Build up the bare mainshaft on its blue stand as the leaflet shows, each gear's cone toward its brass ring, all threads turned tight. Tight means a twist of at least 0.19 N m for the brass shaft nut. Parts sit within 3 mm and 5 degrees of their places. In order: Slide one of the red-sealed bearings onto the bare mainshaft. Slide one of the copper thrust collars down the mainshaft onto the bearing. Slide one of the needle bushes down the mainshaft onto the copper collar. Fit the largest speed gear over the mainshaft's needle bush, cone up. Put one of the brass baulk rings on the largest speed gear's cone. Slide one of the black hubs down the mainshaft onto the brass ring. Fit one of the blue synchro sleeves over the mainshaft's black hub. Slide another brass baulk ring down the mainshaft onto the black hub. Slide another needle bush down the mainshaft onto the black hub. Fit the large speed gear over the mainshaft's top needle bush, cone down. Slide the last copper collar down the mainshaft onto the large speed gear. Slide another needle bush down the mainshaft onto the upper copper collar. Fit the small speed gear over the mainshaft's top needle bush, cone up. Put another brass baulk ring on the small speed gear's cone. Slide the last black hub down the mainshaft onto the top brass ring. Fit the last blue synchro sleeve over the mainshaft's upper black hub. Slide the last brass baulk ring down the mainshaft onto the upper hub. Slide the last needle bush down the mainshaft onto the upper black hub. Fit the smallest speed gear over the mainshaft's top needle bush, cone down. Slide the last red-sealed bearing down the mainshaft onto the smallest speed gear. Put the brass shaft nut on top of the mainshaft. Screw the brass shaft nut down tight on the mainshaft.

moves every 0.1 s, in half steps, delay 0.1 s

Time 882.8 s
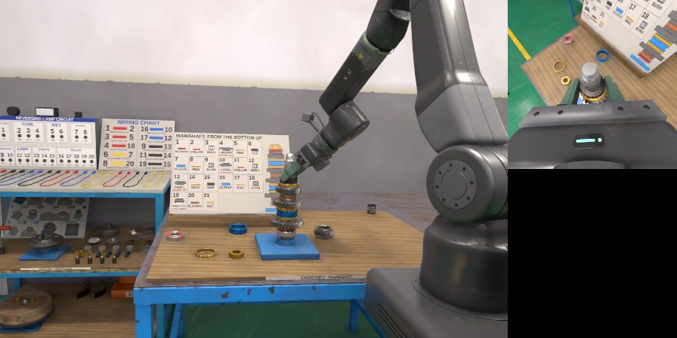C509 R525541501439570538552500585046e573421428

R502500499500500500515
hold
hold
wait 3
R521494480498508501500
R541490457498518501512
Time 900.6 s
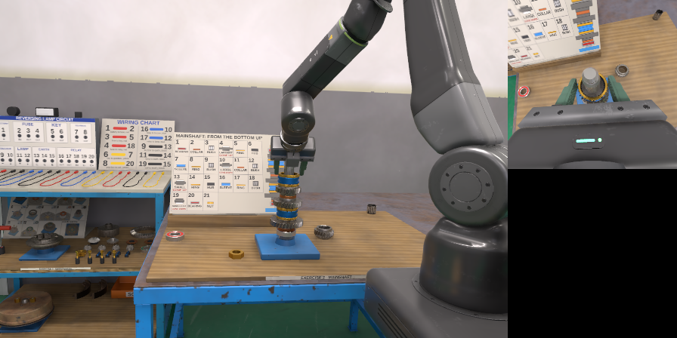C509 R526537502502569572600500497072e564420420

hold
hold
R505488472
R513480445500500500477
R536484428500502500500
R563498432500506500500
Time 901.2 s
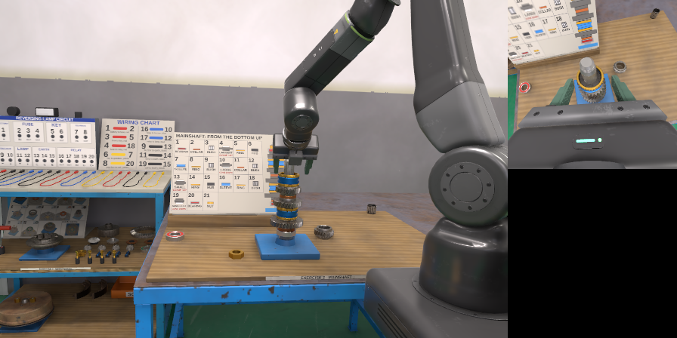C509 R528535494502569572600500497072e566418415

R586514460500510500500
R599530494498512501500
R600540525498512501500
R595542544500512500500
R587540560500514500500
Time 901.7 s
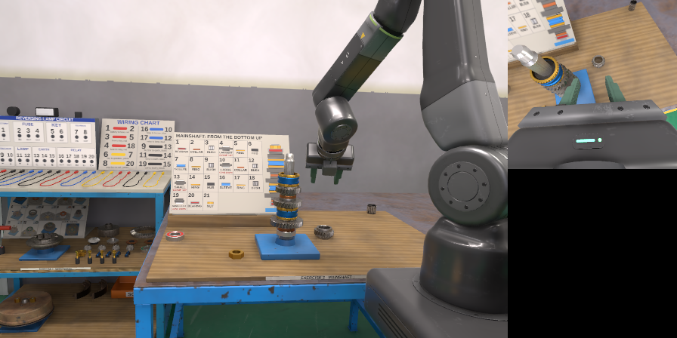C509 R551541491508570571599500488049e572416412

R582540567500516500500
R577538574502514499500
R572536579501514497500
R568534584500516500500
R566532585500516500500
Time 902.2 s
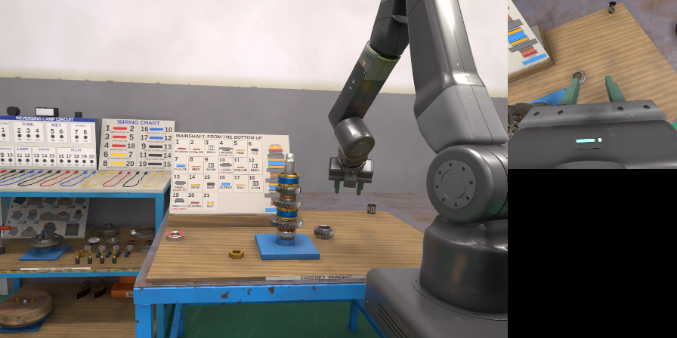C509 R574552512518570569597500474049e574424436

R563530587502514499500
R559530588502514499500
R557528592502516499500
R555526593500516500500
R552526592500514500500
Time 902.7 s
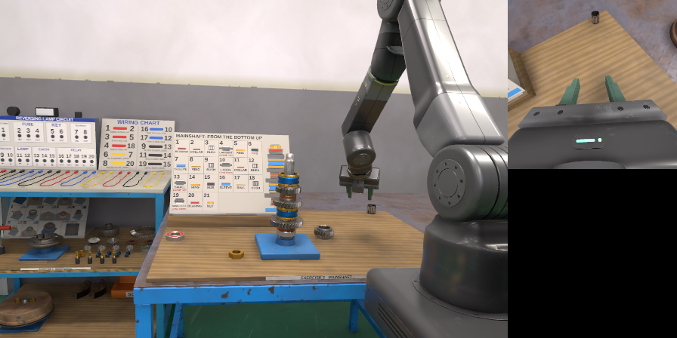C509 R588560534527570567593500462049e579433451

R551524593502514499500
R549524594502514499500
R547524595500514500500
R545522596501514502500
R543522597503512501500
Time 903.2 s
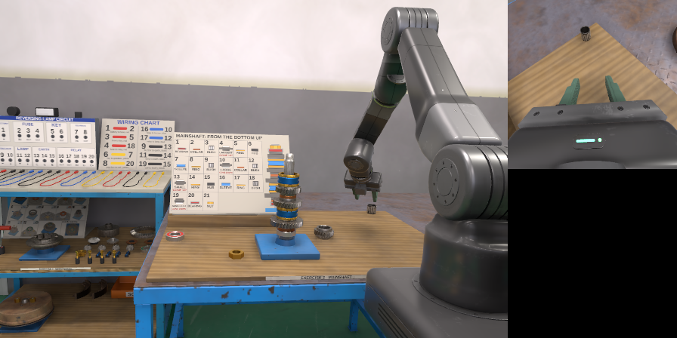C509 R601567559536570562587500450049e587447467

R543520597502512499500
R542520598500512500500
R542520598500512500500
R539520597502510499500
R537520589502508499500
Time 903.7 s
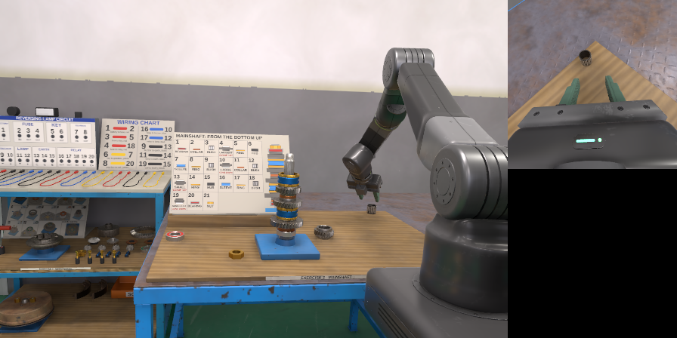C509 R614574588543570557580500440049e595471484

R534518579503506501500
R528514564503504501500
R523512547
R512506523
hold
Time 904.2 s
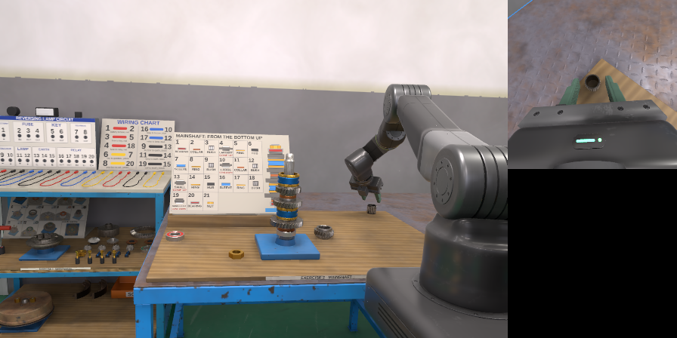C509 R621579603545570556578500437049e599488490

hold
hold
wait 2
R497498499
R497496499
hold
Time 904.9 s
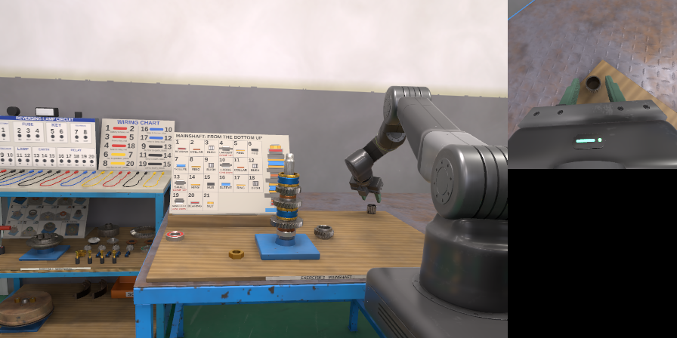C509 R621578604545569556578500437049e599488490

hold
hold
R505512504
R509526509
R509536509
R507530505
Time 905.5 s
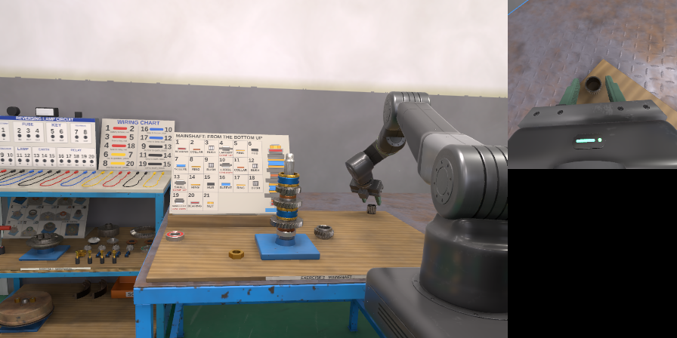C509 R622582605545570556578500437049e600492491

R503522501
R502512499
R499504498
hold
hold
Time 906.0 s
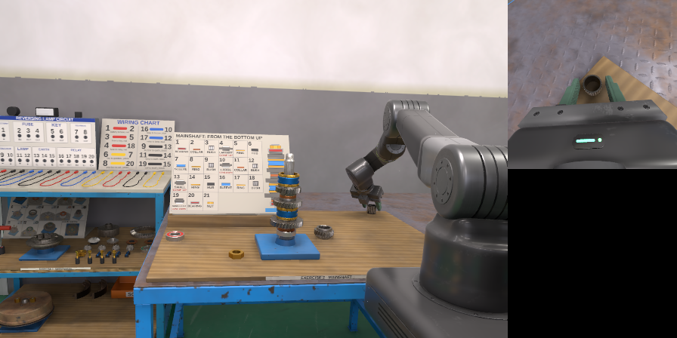C509 R623587606545569556578500437049e600497492

R499498498499500498474
R499498498
R499498498500500500500
hold
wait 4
R492472489
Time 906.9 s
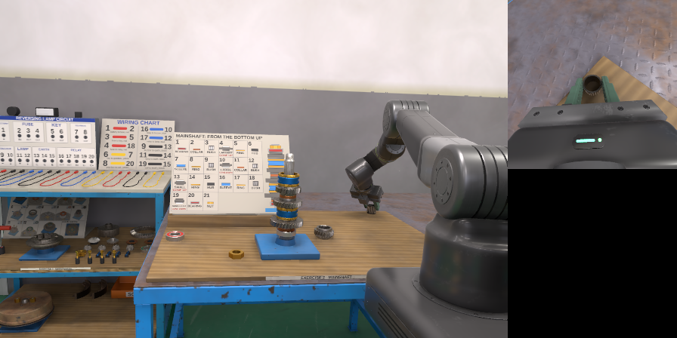C509 R623587606545570556578500437035e600497492

R481448478
R463430461
R450432445
R442432436
R438436431
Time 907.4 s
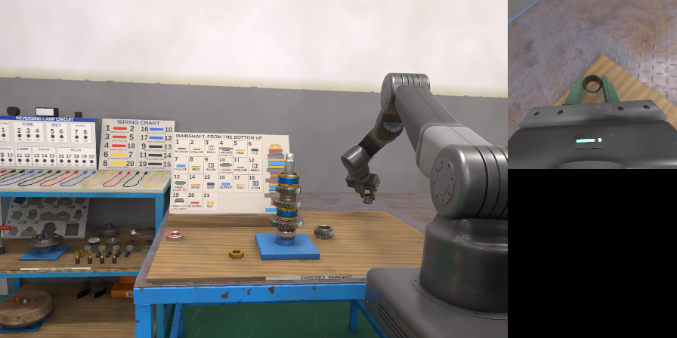C509 R613571595545569556578500438035e594475486

R436440428
R435444426
R435446426
R433448427
R433448427
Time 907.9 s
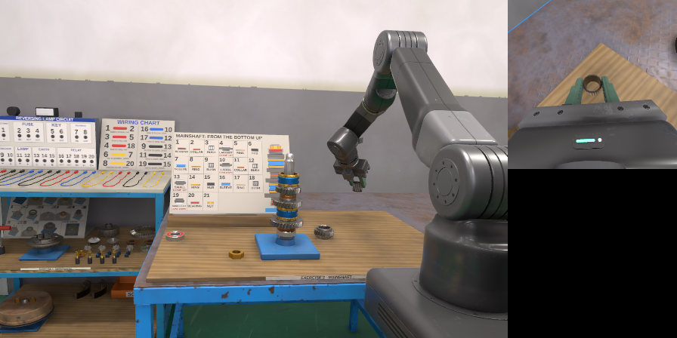C509 R598558578545569556578500438035e586458476

R433448427
R434448424
R434450424
R434450424
R433450427
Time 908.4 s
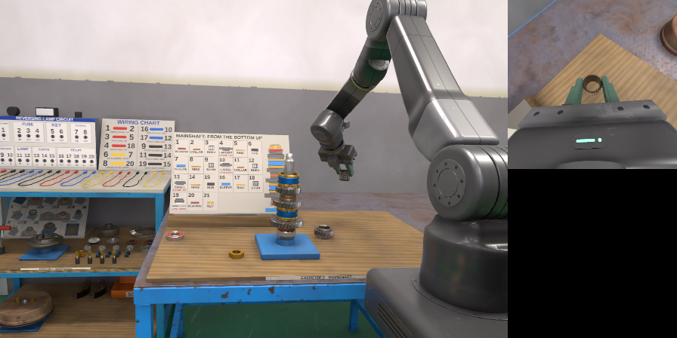C509 R580545559545569556578500437035e577442461

R432452425
R432452425
R432452425
R432452425
R434452424
